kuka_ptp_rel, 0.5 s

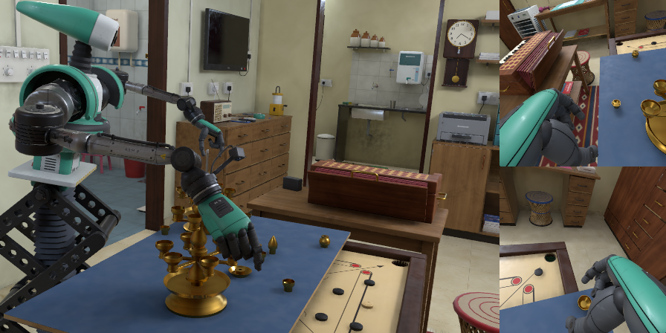R joints 39 82 -35 72 66 -47 64, 536 -648 217, 32 21 -92, 48 -87 -3, 37, tips 15 11 124, 15 82 125, 6 43 74, -10 40 66, -21 39 59. L joints 36 98 -37 124 87 -37 38, 459 303 254, 0 -36 -93, -100 1 -1, 28, tips 15 -17 124, 15 -77 125, 6 -43 74, -10 -40 66, -21 -39 59. Torso joints 226. Base. Camera 458 -1562 581, 8 98 -20, 100 -7 6

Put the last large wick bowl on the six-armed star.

R: PTP_REL {A1 -0.28, A2 -9.24, A3 -3.04, A4 -16.20, A5 -4.97, A6 7.44, A7 0.44}
L: PTP_REL {A1 0.01, A2 0.06, A3 -0.03, A4 0.00, A5 0.08, A6 0.06, A7 -0.05}
L: GRIP(28.7)
